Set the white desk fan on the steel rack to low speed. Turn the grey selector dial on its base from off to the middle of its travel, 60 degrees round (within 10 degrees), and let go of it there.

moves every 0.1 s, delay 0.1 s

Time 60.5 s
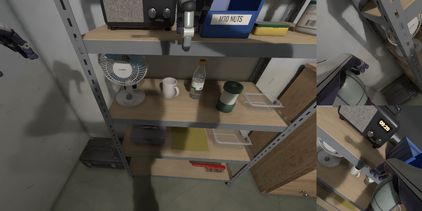C541 R512514324500600500506500600093t515490622i521603619m504605623r487605619l472601598e584504296 L397534336500600500494500400093t515510622i521397619m504395623r487394619l472398598e373547263

hold
Lm500501500
Li498500500m500515501r500508502l500502501
Li496500500m500539494r500536501l501519507
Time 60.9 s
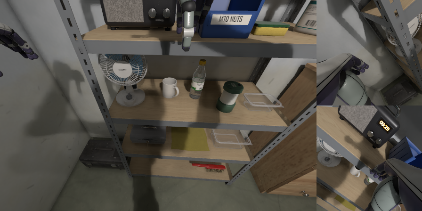C541 R512514324500600500506500600093t515490622i521603619m504605623r487605619l472601598e584504296 L397534336500600500494500400093t515510622i521397619m504396623r487395619l472399598e373547263

Li495500500m501557477r501558485l504543503
Lm502550466r503560464l509560482
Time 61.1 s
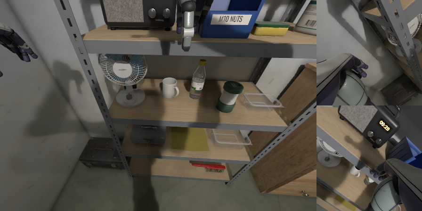C541 R512514324500600500506500600093t515490622i521603619m504605623r487605619l472601598e584504296 L397534336500600500494500400085t515510622i518397619m504423621r487418622l472410604e373547263

Lm502529471r504537462l509547467
Lr503515473l507525471
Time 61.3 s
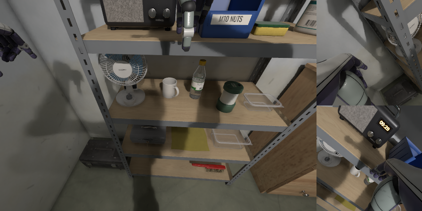C541 R512514324500600500506500600093t515490622i521603619m504605623r487605619l472601598e584504296 L397534336500600500494500400068t515510622i516397619m505458597r490461598l477454595e373547263

Lm501503494l502505487
Lr500501494l502502494
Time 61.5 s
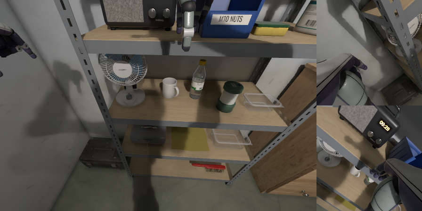C541 R512514324500600500506500600093t515490622i521603619m504605623r487605619l472601598e584504296 L397534336500600500494500400065t515510622i516397619m506463589r491468582l481467575e373547263

L503503501502498499500t500496500i499503501m500500499e498501495
L509509504504495498500t500492500i499506502e495501488
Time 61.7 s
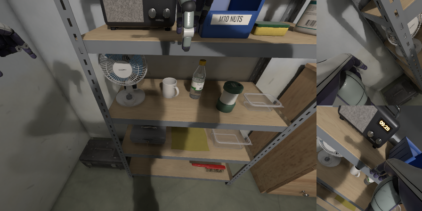C541 R512514324500600500506500600093t515490622i521603619m504605623r487605619l472601598e584504296 L397535336500600500494500400065t515510622i516397619m507464587r491468579l481467572e373547263

R500499499 L514517507507491497500t500490500i500509503e496508486
L519524510510488496500t500489500i500510503
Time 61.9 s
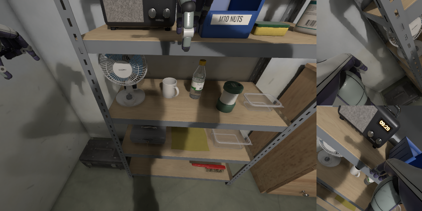C541 R512514325500600500506500600093t515490622i521603619m504605623r487605619l472601598e584504296 L400537338502600504500504400057t515504622i515401620m506464587r491468578l482468571e372547260

L522528509511486495500t500489500i500510502
L522529507511486495500t500490500i500510502
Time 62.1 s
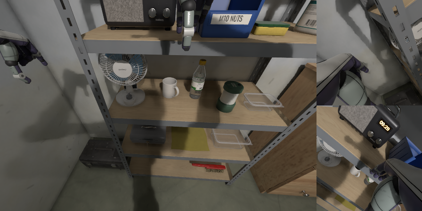C541 R512514324500600500506500600093t515490622i521603619m504605623r487605619l472601598e584504296 L404543340504599513510512401047t515498622i515408622m506464587r491468578l482468571e372551258

L520528504511486495500t500491500i500510501m500501498r500501498l501500499
L518527502511486494500t500503500i500499500m500500499r500501500l501500500
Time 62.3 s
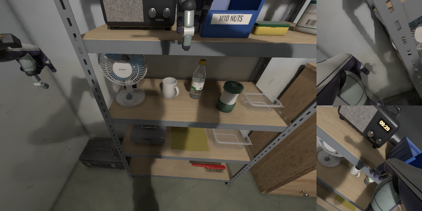C541 R512514324500600500506500600093t515490622i521603619m504605623r487605619l472601598e584504296 L409550342506597522521520404038t515491622i515414623m506464587r491468578l482468571e374558256

L517526500511487494500t500503500i500499500
L517525498511487494500t500501500i499500500m500500501
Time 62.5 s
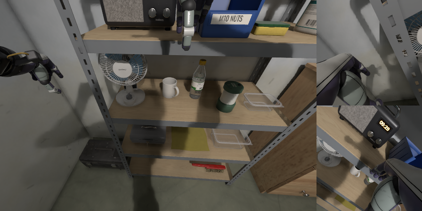C541 R512514324500600500506500600093t515490622i521603619m504605623r487605619l472601598e584504296 L413556343508595531533527409037t515492622i515415623m506464586r491469578l482468570e377565254

L517524498511487493500t500497500i500502500m500500501
L516524498510487493500t500491499i500510500m500501500r500500498e529540492
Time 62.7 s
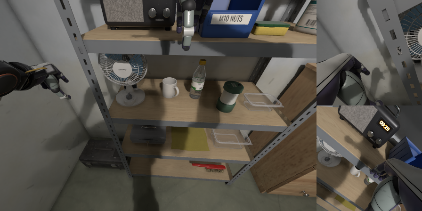C541 R512514324500600500506500600093t515490622i521603619m504605623r487605619l472601598e584504296 L417561343509591540543533416037t515492622i515415623m506464586r491469579l482468570e380573251

L516523497510486493500t501478497i502523499m500501496r500501496l501500497
L517523496510486493500t500501500i500501500m500499500r500500499l500499500
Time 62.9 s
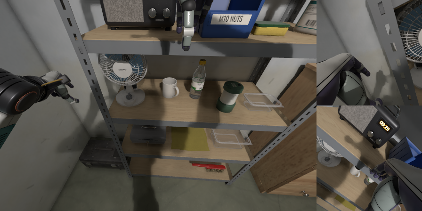C541 R512514324500600500506500600093t515490622i521603619m504605623r487605619l472601598e584504296 L421566343510587548553536423029t515487622i515421623m506464586r491469578l482468570e386582249

L518522496509486492500t500506501i500490500m500499501
L519521497509486492500i499486500
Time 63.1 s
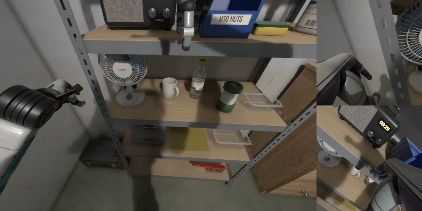C541 R512514324500600500506500600093t515490622i521603619m504605623r487605619l472601598e584504296 L425571342509583555563538433022t515482622i516426623m506464585r491469577l482468569e393590247

L520519497509485493500
L520518496508485493500
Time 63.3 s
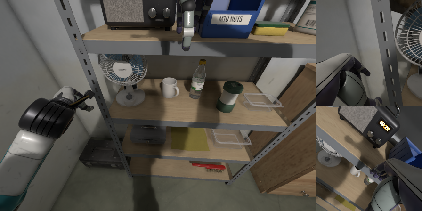C541 R512514324500600500506500600093t515490622i521603619m504605623r487605619l472601598e584504296 L429576342508578562573538443033t515488622i515417623m506464586r491469578l481468570e401596245

L521517496507485492500
L521515497507485492500e538517499
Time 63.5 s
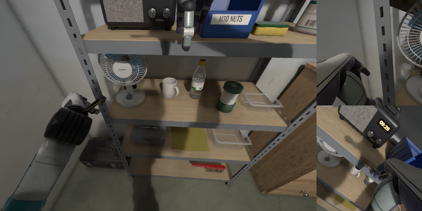C541 R512514324500600500506500600093t515490622i521603619m504605623r487605619l472601598e584504296 L433580341505574567581537454033t515488622i515416623m506464587r491469578l481468570e409602244

L521513498507485493500e537514501
L522511499507485493500e540512503
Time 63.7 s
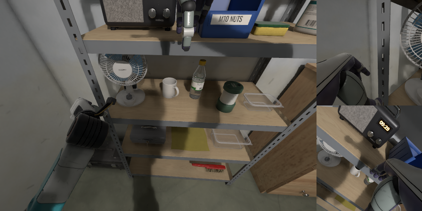C541 R512514324500600500506500600093t515490622i521603619m504605623r487605619l472601598e584504296 L438583341501570572588534466034t515489622i515416623m506464587r491469578l481467570e418606243

L522510501506484493500e540510507
L522509504506484494500e534505513
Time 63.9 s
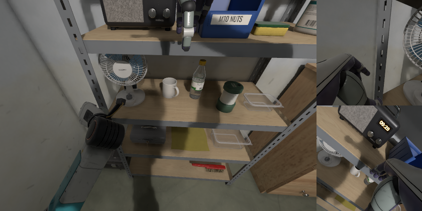C541 R512514324500600500506500600093t515490622i521603619m504605623r487605619l472601598e584504296 L443585341496566575593530479034t515489622i515416623m506464587r491469578l481468570e427609244

L522509507507484494500e533502515
L522508509507484494500e537501515
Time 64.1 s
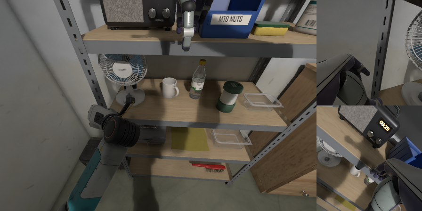C541 R512514324500600500506500600093t515490622i521603619m504605623r487605619l472601598e584504296 L448587342489562577596526492034t515489622i515416623m506464587r491469578l481467570e435610247

L522507513507484494500e539498517
L521507517507484495500e538495520
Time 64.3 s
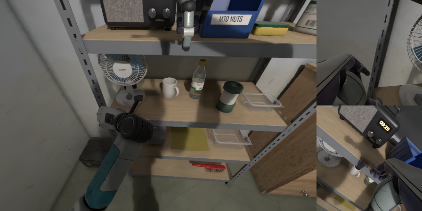C541 R512514324500600500506500600093t515490622i521603619m504605623r487605619l472601598e584504296 L452589344482559579597522506034t515489622i515416623m506464587r491469578l481467570e443611250

L519508520507484495500e535491523
L519509522507484495500e526487531
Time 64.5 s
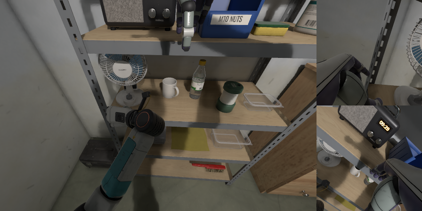C541 R512514324500600500506500600093t515490622i521603619m504605623r487605619l472601598e584504296 L457591349474555579597517519034t515489622i515416623m506464587r491469578l481467570e452609255

L519508524507484496500e518482538
L517507525506484496500e516477541
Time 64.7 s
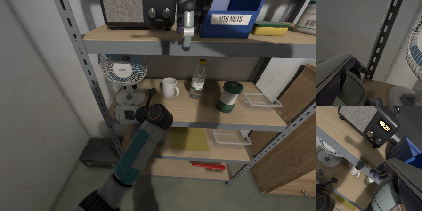C541 R512514324500600500506500600093t515490622i521603619m504605623r487605619l472601598e584504296 L461592354466551579594513532034t515489622i515416623m506464587r491469578l481467570e458606261

L517505525506483495500e520473540
L517504524505483495500e532471533
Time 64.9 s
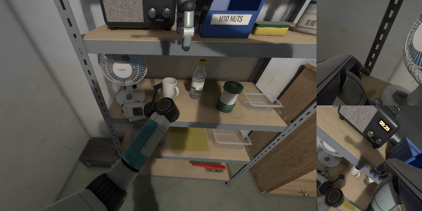C541 R512514324500600500506500600093t515490622i521603619m504605623r487605619l472601598e584504296 L464594360457548576589508545034t515489622i515416623m506464587r491469578l481467570e462602270

L516502519504486496500e536473522
L514501512503490497500e531477514
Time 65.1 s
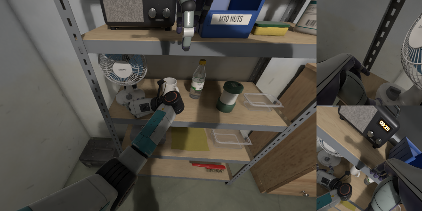C541 R512514324500600500506500600093t515490622i521603619m504605623r487605619l472601598e584504296 L467594365449547572582503557034t515489622i515416623m506464587r491469578l481467570e469595278

L509500506501494498500e519485508
hold
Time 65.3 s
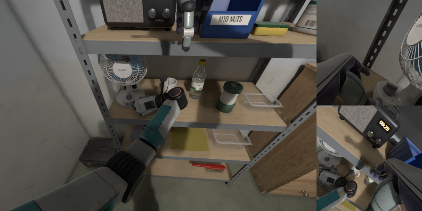C541 R512514324500600500506500600093t515490622i521603619m504605623r487605619l472601598e584504296 L470595367445546569578501562034t515489622i515416623m506464587r491469578l481467570e476590282

L500500500500500499500
hold
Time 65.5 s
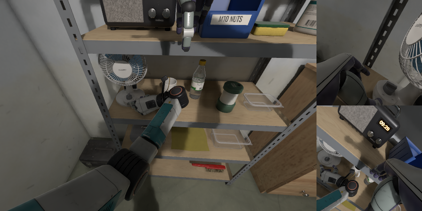C541 R512514324500600500506500600093t515490622i521603619m504605623r487605619l472601598e584504296 L471595367444547569578500563034t515489622i515416623m506464587r491469578l481467570e477588283

Lt500499500i500501500
L496501504t500495500i500505500
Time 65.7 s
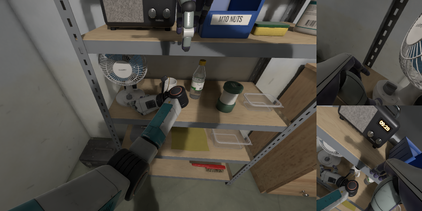C541 R512514324500600500506500600093t515490622i521603619m504605623r487605619l472601598e584504296 L470595367444547569578500563034t515489622i515416623m506464587r491469578l481467570e477588283

L490502511t500496499e491495510
L486503516t500490498i500509500m500501498r500501497l501501499e485492516
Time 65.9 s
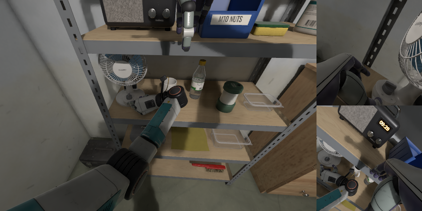C541 R512514324500600500506500600093t515490622i521603619m504605623r487605619l472601598e584504296 L469595369445547569578500563030t515486622i515419623m506464587r491469578l481467570e477588283

L483503519t499500500i500502500m500500501r501500500l501500501e485490517
L485504517t500500501i500502500m500500501r500500501e487490515
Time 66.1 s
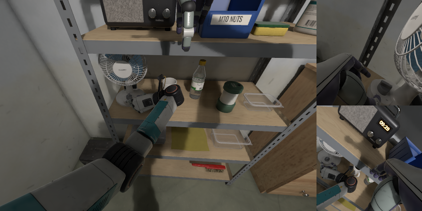C541 R512514324500600500506500600093t515490622i521603619m504605623r487605619l472601598e584504296 L466596373444547569578500563022t515481621i515424623m506464586r491469577l482468569e474586286

L488504514t500501501e489491513
L490503511t500498500i499503500e491492510
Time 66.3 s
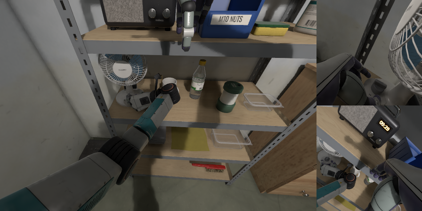C541 R512514324500600500506500600093t515490622i521603619m504605623r487605619l472601598e584504296 L463597376444547569578500563025t515483622i515423623m506464587r492469578l482468570e471584290

L493502508t500496500i500503500e494494507
L496502504t500495500i500504500r500500499e496496505
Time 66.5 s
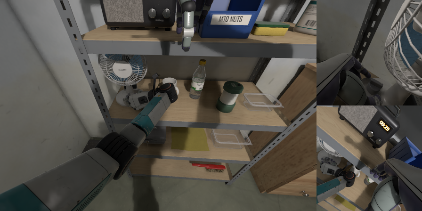C541 R512514324500600500506500600093t515490622i521603619m504605623r487605619l472601598e584504296 L461598379444547569578500563022t515482622i515425623m507464587r491469579l482468571e469582292

L498501502t500495500e496498504
Lt500496499i500505500m500500499r500500498l500500499e497499502
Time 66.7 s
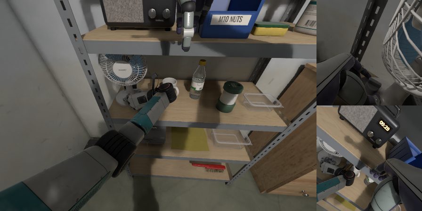C541 R512514324500600500506500600093t515490622i521603619m504605623r487605619l472601598e584504296 L460598380444547569578500563018t515479622i515427623m507464587r491469579l482468570e468581293

Lt501490497i501512498m500501496r500501496l501501497
Lt500499500i500502500m499500500r500500499l500500501
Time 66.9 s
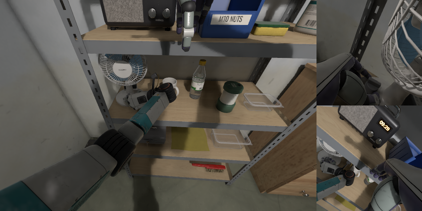C541 R512514324500600500506500600093t515490622i521603619m504605623r487605619l472601598e584504296 L460598380445547569578500563014t515476622i515430623m507464586r491469578l482468570e467581294

Lt500502500m500500501r500500501
Lt500495499i500504499m500500501r500500501l500499501
Lt501487497i502513498m500501496r500501496l501500497
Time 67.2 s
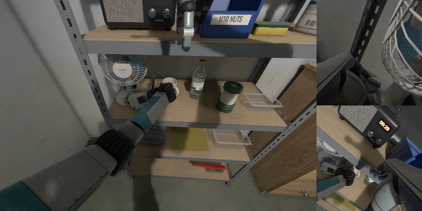C541 R512514324500600500506500600093t515490622i521603619m504605623r487605619l472601598e584504296 L460598380445547569578500563014t515477622i515431623m506464586r491469578l481468570e467580294

Lt502481495i503518496m500502496l502501496
Lm500502496r500501496l502500496
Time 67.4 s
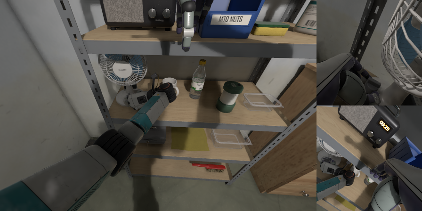C541 R512514324500600500506500600093t515490622i521603619m504605623r487605619l472601598e584504296 L460598380445547569578500563010t515475621i516434623m506465584r491469576l482468568e467580294

Lt502482495i502517496m500502496r500501496l502500496
Lm500501496r500501496l501500496
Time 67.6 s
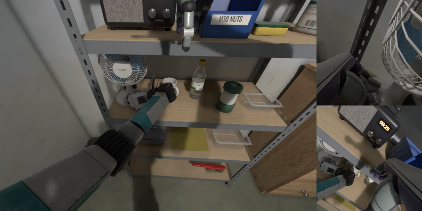C541 R512514324500600500506500600093t515490622i521603619m504605623r487605619l472601598e584504296 L460598380445547569578500563009t515475622i516435623m506466582r492470574l483468565e467581294

Lm501501496r500501496l501501496
Lm501501496r500501496l501501496
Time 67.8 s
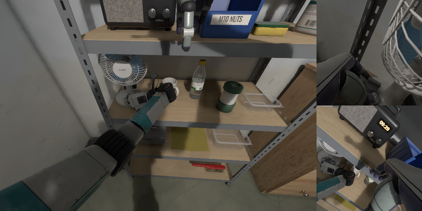C541 R512514324500600500506500600093t515490622i521603619m504605623r487605619l472601598e584504296 L460598380445547569578500563009t515474622i516435623m506467578r492471571l483469562e467581294

Lm500501496r500501496l501500496
Lm500501496r500501496
L499499499500503500500m500501496r500500496l500500498
